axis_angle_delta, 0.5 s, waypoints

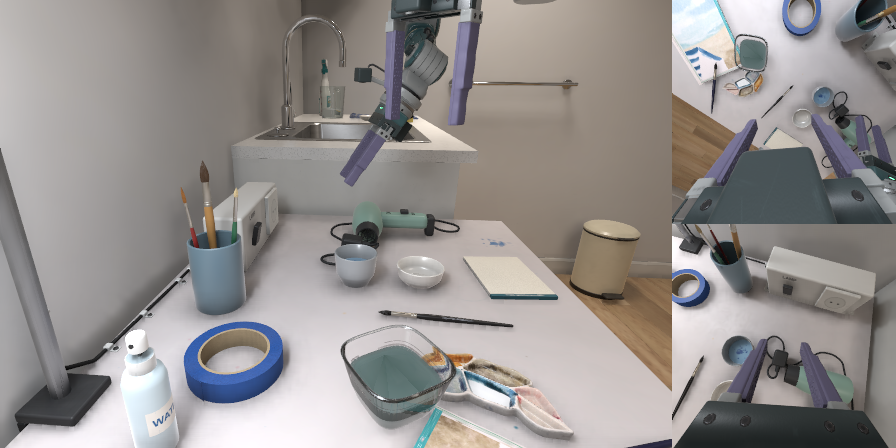R 150 -264 904, 46 -31 -83, -56 -83 0, 48. L 237 -47 1030, 0 0 -100, 0 -100 0, 80. Camera 612 234 1057, -61 -71 -34, -76 65 1

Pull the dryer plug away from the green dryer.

right position: 0.0 0.0 -5.6; rotation: -0.05 -0.75 0.66 0.1
left position: 0.0 0.0 -5.7
